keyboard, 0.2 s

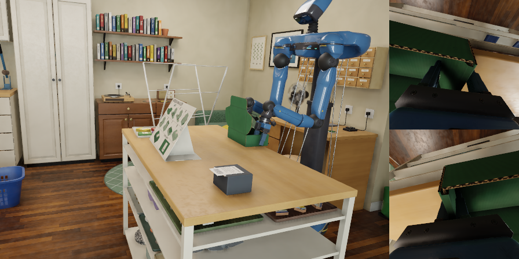R 325 459 1945, -23 97 -9, 34 0 -94, 13. L 408 453 1733, -23 97 -9, 38 0 -93, 60. Base. Camera 1309, 1 22 98, 100 -5 0

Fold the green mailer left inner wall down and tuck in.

R> s1 x10 L> a2 s5 k2 e1 x40
